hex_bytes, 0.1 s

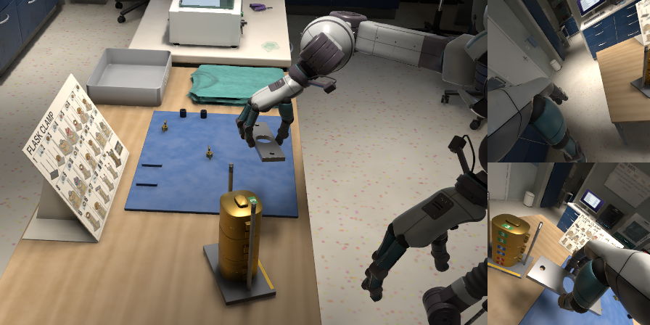R 83 787 1335, -8 100 -1, -98 -8 -17, 52, tips 22 20 153, 34 92 154, 9 93 155. L 301 697 758, -1 100 0, 91 1 41, 119, tips 22 14 152, 30 -130 154, 6 -130 154. Base. Camera 1019, 2 54 84, 100 -4 0

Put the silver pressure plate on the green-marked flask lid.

8E78877778098087E0B03800800800800800800800800800800800800800800800000800800800800800800800800800800800800
